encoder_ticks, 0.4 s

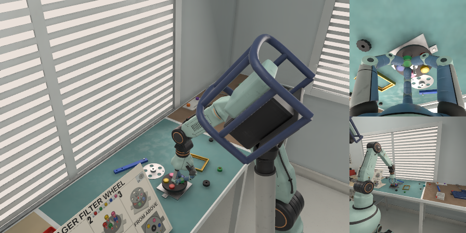R joints -4 9 117 -1 42 -34, 394 29 65, 2 1 -100, 79 61 2, 19, tips 0 -18 132, 15 8 133, -15 8 132. Torso joints 206. Base. Camera -253 787 1017, 57 -63 -53, -74 -68 1
2003,2154,3377,2041,2531,1667,19,0,-18,132,15,8,133,-15,8,132,206,0,0,2048

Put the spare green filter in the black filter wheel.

2004,2163,3384,2041,2514,1665,4,0,-14,129,11,6,130,-11,6,130,206,0,0,2048
